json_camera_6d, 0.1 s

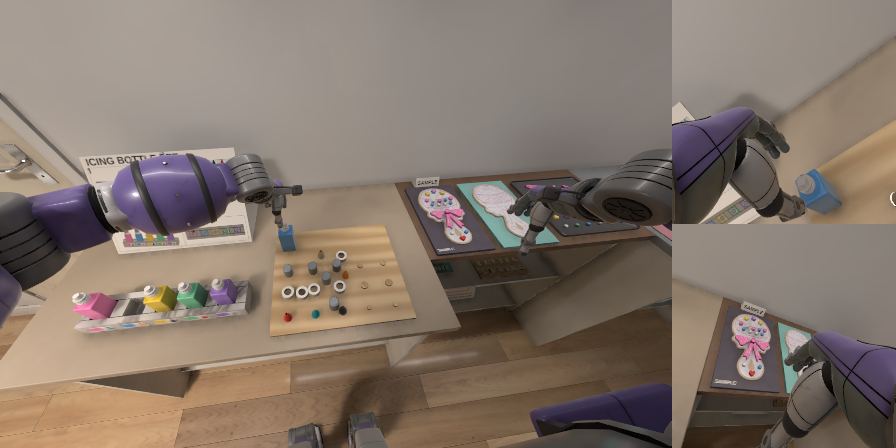R 394 9 482, 0 66 75, 34 -70 63, 96, tips 15 -12 123, 21 106 124, 4 106 125, -13 107 122. L -153 -29 617, 0 67 75, 12 74 -66, 58, tips 15 -10 125, 23 -83 126, 6 -84 126, -10 -40 66. Base. Camera 1429, 0 -66 -75
{"right": {"position": [0.394, 0.009, 0.482], "rotation": [-0.940, -0.256, 0.225, 0.340, -0.702, 0.625], "gripper": 0.096, "thumb": [0.015, -0.012, 0.123], "index": [0.021, 0.106, 0.124], "middle": [0.004, 0.106, 0.125], "ring": [-0.013, 0.107, 0.122]}, "left": {"position": [-0.153, -0.029, 0.617], "rotation": [0.993, -0.087, 0.081, 0.119, 0.740, -0.662], "gripper": 0.058, "thumb": [0.015, -0.010, 0.125], "index": [0.023, -0.083, 0.126], "middle": [0.006, -0.084, 0.126], "ring": [-0.010, -0.040, 0.066]}, "base": [0.000, 0.000, 0.000]}

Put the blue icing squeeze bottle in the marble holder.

{"right": {"position": [0.394, 0.010, 0.481], "rotation": [-0.940, -0.256, 0.224, 0.340, -0.703, 0.625], "gripper": 0.096, "thumb": [0.015, -0.012, 0.123], "index": [0.021, 0.106, 0.124], "middle": [0.004, 0.106, 0.125], "ring": [-0.013, 0.107, 0.122]}, "left": {"position": [-0.152, -0.025, 0.623], "rotation": [0.993, -0.089, 0.078, 0.118, 0.743, -0.658], "gripper": 0.058, "thumb": [0.015, -0.010, 0.125], "index": [0.023, -0.082, 0.126], "middle": [0.006, -0.083, 0.126], "ring": [-0.010, -0.040, 0.066]}, "base": [0.000, 0.000, 0.000]}
